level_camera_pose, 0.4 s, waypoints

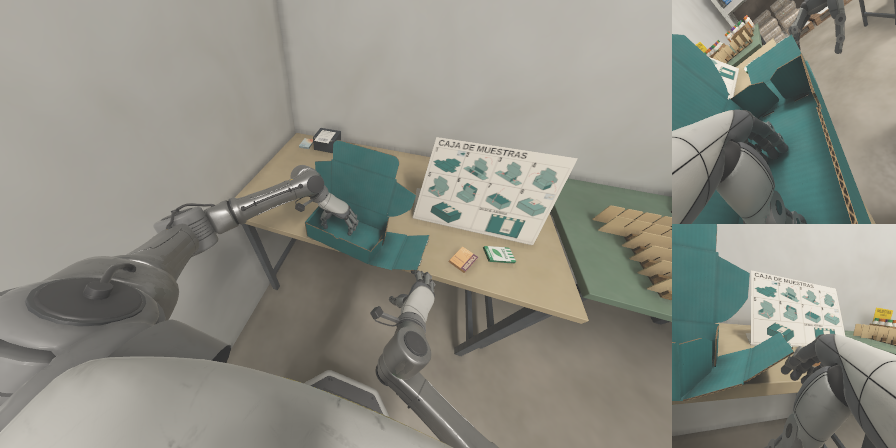R 205 636 299, -6 77 63, 74 -39 55, 89, tips 10 -2 134, 25 103 136, 6 104 135, -11 104 131. L 6 641 527, 0 100 0, -98 0 19, 76, tips 11 -5 134, 25 -97 135, 7 -98 134, -11 -99 131. Base. Camera 1439, 0 76 65, 100 0 0
R551659325494577563574461555089t500500500i500500500m500500500r500500500 L501660382500600500402500519076t500500500i500500500m500500500r500500500 B500500500

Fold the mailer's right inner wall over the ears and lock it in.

R547646327488588546558468575089t501501500 L501662382499600500402499519077t500501500i500499500m500499501r500501500
